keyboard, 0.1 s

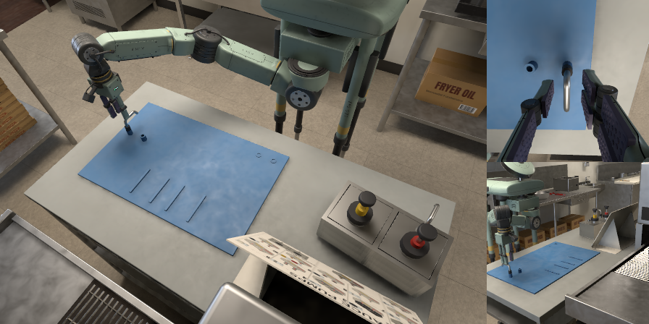R -455 762 774, 0 100 0, -88 0 48, 34. Base. Camera 1774, -4 81 59, 100 5 0

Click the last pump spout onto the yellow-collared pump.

> f5
